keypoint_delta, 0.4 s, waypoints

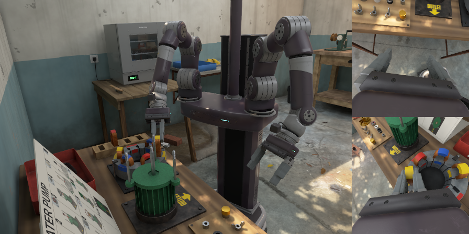R -86 400 860, 0 66 -75, -100 0 0, 18. L 256 456 690, -60 75 -27, -40 2 92, 94. Base. Camera 532, -2 35 94, 100 5 0

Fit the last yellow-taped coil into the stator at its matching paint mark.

R500538501482500499519500499 L500500500500500500500500500
